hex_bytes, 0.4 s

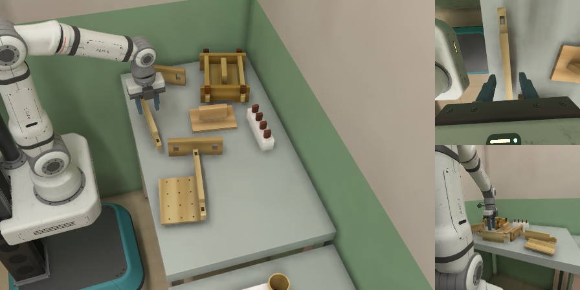R -195 1048 1027, 0 100 0, 94 0 34, 44. Base. Camera 1152, 2 77 64, 100 -3 0

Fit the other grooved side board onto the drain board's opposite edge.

8067FAA077E77F6801BF4800800800
